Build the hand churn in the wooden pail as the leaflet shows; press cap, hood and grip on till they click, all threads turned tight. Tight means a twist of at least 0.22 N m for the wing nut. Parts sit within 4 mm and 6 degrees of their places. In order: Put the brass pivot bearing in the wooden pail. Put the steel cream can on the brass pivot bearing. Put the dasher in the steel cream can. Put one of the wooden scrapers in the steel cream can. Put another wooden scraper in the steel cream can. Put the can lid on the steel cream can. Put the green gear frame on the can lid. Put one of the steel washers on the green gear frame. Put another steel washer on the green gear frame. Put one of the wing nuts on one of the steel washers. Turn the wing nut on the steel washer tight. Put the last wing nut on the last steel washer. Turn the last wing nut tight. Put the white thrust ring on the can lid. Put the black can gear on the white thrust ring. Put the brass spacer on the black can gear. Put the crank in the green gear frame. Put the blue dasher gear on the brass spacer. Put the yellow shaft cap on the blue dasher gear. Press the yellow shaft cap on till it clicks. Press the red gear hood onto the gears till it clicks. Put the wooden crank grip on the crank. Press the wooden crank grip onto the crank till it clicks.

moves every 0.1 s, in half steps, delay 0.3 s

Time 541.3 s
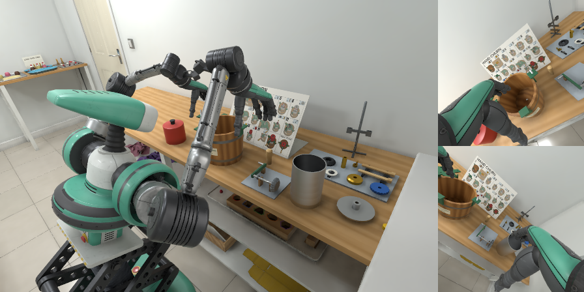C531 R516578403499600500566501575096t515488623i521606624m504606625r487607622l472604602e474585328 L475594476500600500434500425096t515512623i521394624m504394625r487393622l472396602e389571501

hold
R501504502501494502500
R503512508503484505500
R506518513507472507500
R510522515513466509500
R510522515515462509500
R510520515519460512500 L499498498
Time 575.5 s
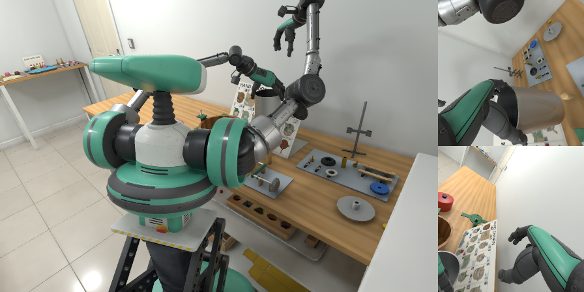C531 R561553516497599515462485591066t515506624i524587626m506588626r490540566l479539559e560568432 L539590491514590540405500532096t515512623i521391621m504391625r488394622l472398604e430563484

L385448539e412508525
L374470525501504502500e397518525
L369502507e382526520
L376524491499504503500e379530510
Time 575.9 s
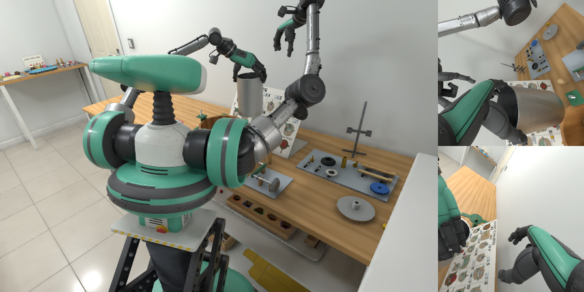C531 R561553516497599515462485591066t515506624i524587626m506588626r490540566l479539559e560568432 L521574503515590540406500535096t515512623i521391621m504391625r488394622l472398604e416559487

L398548481498502501500e393534503
L428560479t495482503i499509503m500515502r502510502
L463572486
L489578493
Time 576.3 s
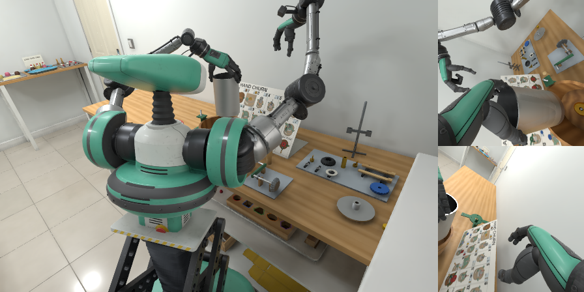C531 R560552516497599515462485591066t515506624i524587626m506588626r490540566l479539559e560568432 L499575505516590540407500536096t515512623i521391621m504391625r487394622l472398604e393564491

L501582497
L501582497e486530504
L499582498e485528502
L499578498e482528502
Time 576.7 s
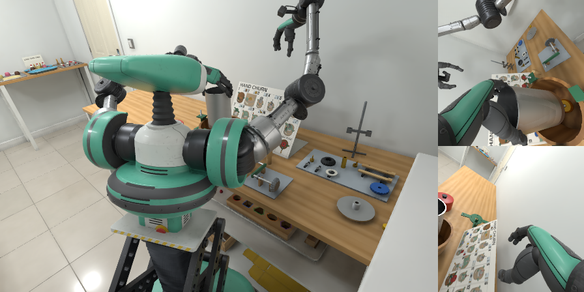C531 R560553516497599515462485591066t515506624i524587626m506588626r490540566l479539559e560568432 L489589502516590540407500537096t515512623i521391621m504391625r488394622l472398604e381572492

L499568498e489526502
L499550498
L499526498
hold
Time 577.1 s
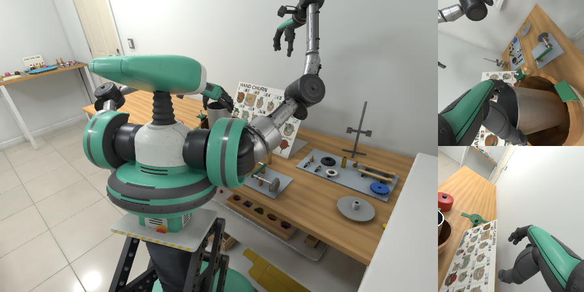C531 R560553516497599515462485591066t515506624i524587626m506588626r490540566l479539559e560568432 L489606502516590540407500537096t515512623i521391622m504391625r488394622l472398604e378578493

L501496497
hold
hold
hold
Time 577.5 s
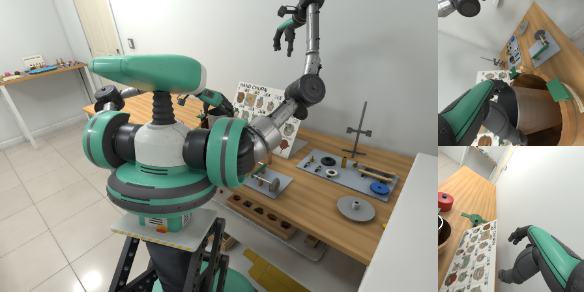C531 R561553516497599515462485591066t515506624i524587626m506588626r490540566l479539559e560568432 L489613502516591540407500537096t515512623i521391622m504391625r488394622l472398604e377581493

L499494498r502511503
hold
hold
hold
L502506496502500499500
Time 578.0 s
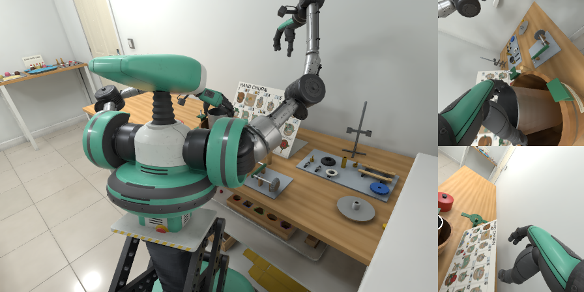C531 R561553516497599515462485591066t515506624i524587626m506588626r490540566l479539559e560568432 L489613502516591540407500537096t515512623i521391622m504391625r488394622l472398604e377581493

L504518495504500500500
L501532494504502500500
L501538497
L499536498502500499500
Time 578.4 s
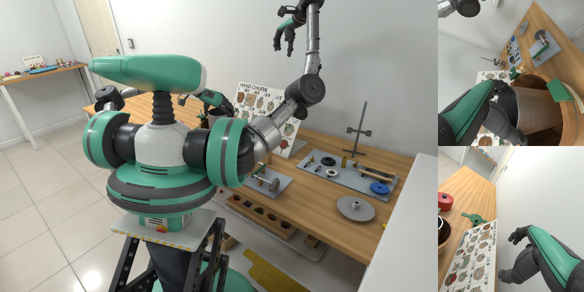C531 R561553516497599515462485591066t515506624i524587626m506588626r490540566l479539559e560568432 L489613502516590540407500537096t515512623i521391622m504391625r488394622l472398604e377581493

L499528498i498508502m501515501r502510502
L499520498
L499516498
L499514498
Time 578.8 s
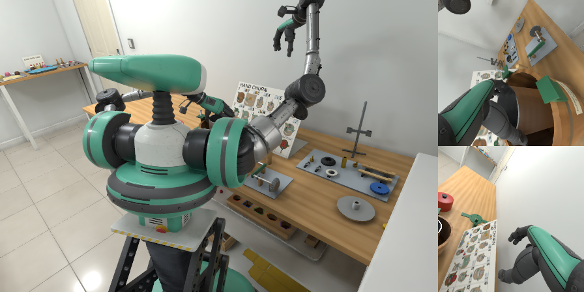C531 R561553516497599515462485591066t515506624i524587626m506588626r490540566l479539559e560568432 L489622502516589542407499537096t515512623i521391622m504391625r488394622l472398604e377584493

L499514498e497500499
hold
hold
hold
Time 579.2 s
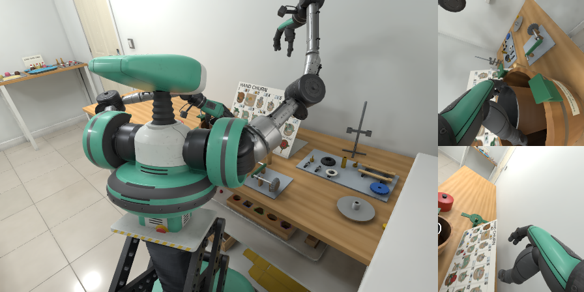C531 R561553516497599515462485591066t515506624i524587626m506588626r490540566l479539559e560568432 L489626502516589542407500537096t515512623i521391621m504391625r488394622l472398604e376586493

L500500500t498491502i500504501m500507501r501505501
Lt501500500i500500501m500500501r500500501l500499500
Lt500501500i500499500m500499500r500499500
Lt499502500i500499499m500499499r500499499l500499499
Lt499501500i500499498m500498498r500498498l500498499
Lt499500500i499498498m500498498r500497498l500497499
